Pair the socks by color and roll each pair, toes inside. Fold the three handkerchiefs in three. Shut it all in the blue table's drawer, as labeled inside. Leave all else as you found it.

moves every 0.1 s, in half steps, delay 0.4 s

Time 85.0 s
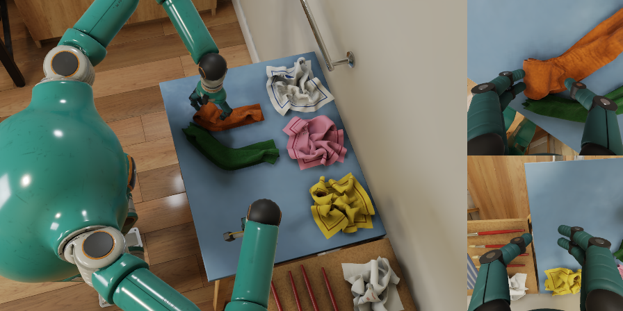C566 R528823332500600500474500596040t500471645i512528647m488528647e506753261 L497843439498600501587502450062t500540646i512461647m488461646e455754490

hold
L499500502t500492500i500508500m500508500
L496500503t500488500i500512500m500512500
L495500502t500488500i500512500m500512500
L495500502t500488500i500512500m500512500
L496500503502500501500t500488500i500513500m500512500
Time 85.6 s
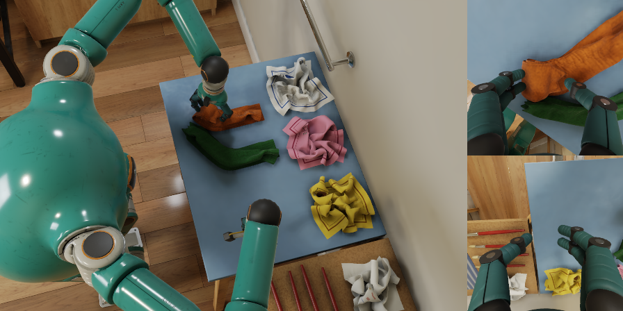C566 R528823332500600500474500596040t500471645i512528647m488528647e506753261 L497844438497600502587504451062t500540646i512461647m488461646e456755489

L496500503t500489500i500512500m500512500
L496500503t500496499i500503499m500503499
L496500503t500493497i500506498m500505498
L496500503501500503500t500490497i500507498m500507498
L496500503
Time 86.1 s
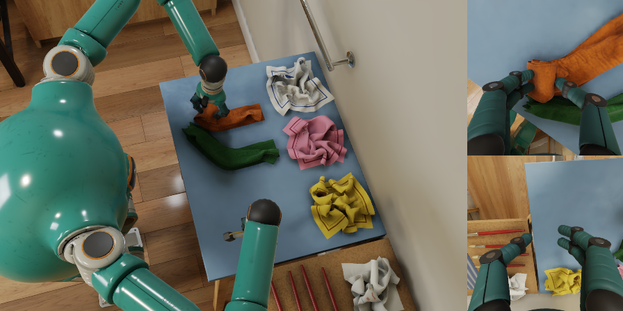C566 R528823332500600500474500596040t500471645i512528647m488528647e506753261 L496844439496600502587504451028t500523646i512477647m488477647e456755490

L497500501t500495499
L495500502t500497499i500504499m500504499
L495500502501500503500t500498500i500503500m500503500
L496500503t500499500i500501500m500501500
L498500504501500503500t500500501
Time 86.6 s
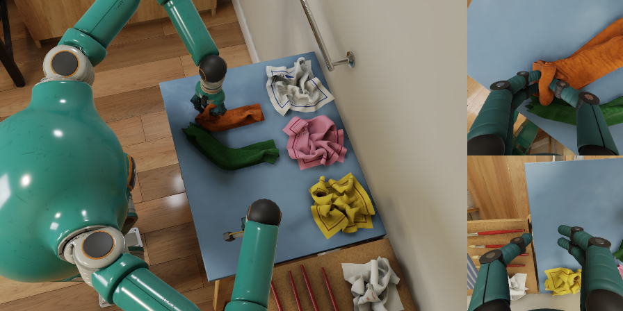C566 R528823332500600500474500596040t500471645i512528647m488528647e506753261 L495844440495600503587506451006t500510643i512487645m488487645e455755490

L496500503503500504500t500501501
L496500503503500504500t500501501i500500501m500500501
L497500501503500504500
L497500501t500501500
hold
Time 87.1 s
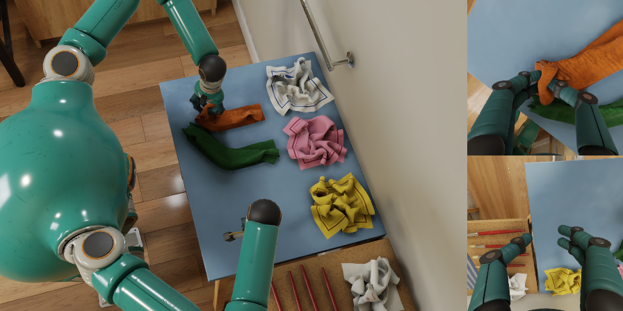C566 R528823332500600500474500596040t500471645i512528647m488528647e506753261 L494844440493600504587508451005t500510644i512488646m488488645e455755490

hold
hold
L503500499503500504500
L504498497506500510500
L506498497510500519500t500500501
L507496495513500523500
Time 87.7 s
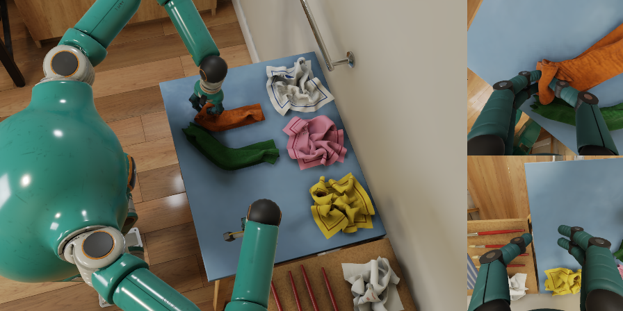C566 R528823332500600500474500596040t500471645i512528647m488528647e506753261 L493844441491599505587510451007t500512645i512488647m488487647e456755490

L508496493515500527500
L508498493516500529500t500499500
L510498494516500529500
L510498494516500529500
L508498493516500529500
